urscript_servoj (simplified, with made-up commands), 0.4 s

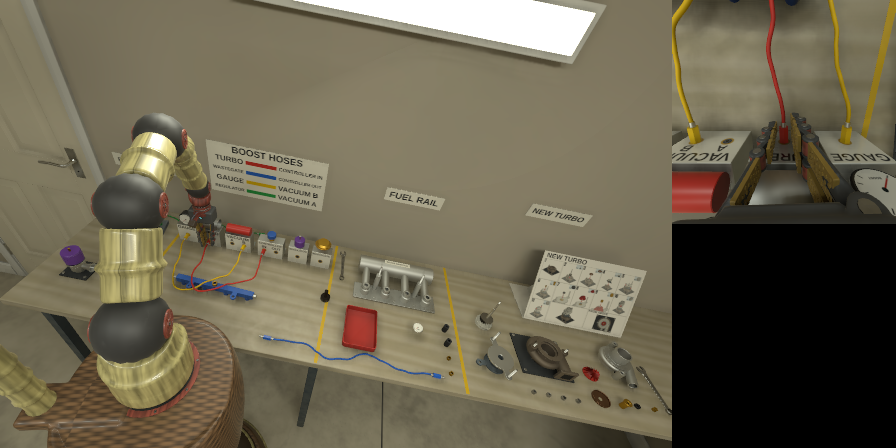R joints -5 39 35 72 -1 33 16, 672 51 902, 1 -1 -100, 18 98 -1, 22. Torso joints 373. Base. Camera -298 -264 1867, 75 -16 -64, -9 -98 15
servoj([-0.0828, 0.6795, 0.6054, 1.2581, -0.0182, 0.5795, 0.2743])
rq_move(213)
set_torso([0.373])
set_base([0.000, 0.000, 0.0000])

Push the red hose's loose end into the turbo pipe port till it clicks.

servoj([-0.0785, 0.6826, 0.6016, 1.2549, -0.0012, 0.5922, 0.2871])
rq_move(255)
